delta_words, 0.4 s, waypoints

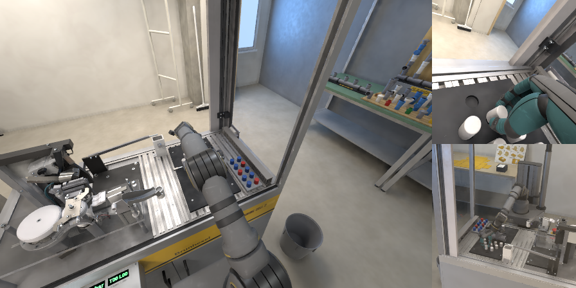R -111 596 682, -16 98 11, 54 -1 84, 14, tips 13 26 104, 17 53 105, 3 52 105. Base. Camera 619, 0 65 76, 100 0 0

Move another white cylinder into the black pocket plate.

R right 2 down 4 near 1 tipaway 0 close 14t501507498i500495498m500499499
